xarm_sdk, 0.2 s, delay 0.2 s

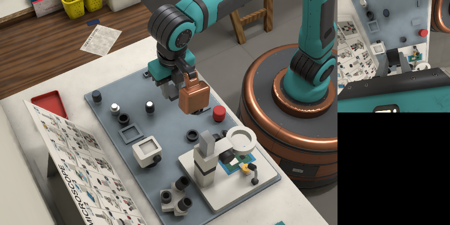R 774 99 260, 0 -1 -100, -100 2 0, 29. Camera 1164 743 1183, -30 -51 -80, -85 53 -2
arm.set_servo_cartesian([774.0, 98.5, 260.1, 179.9, -0.3, -91.0])
arm.set_gripper_position(225)

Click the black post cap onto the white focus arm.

arm.set_servo_cartesian([772.0, 188.7, 287.0, 180.0, -0.1, -91.0])
arm.set_gripper_position(0)
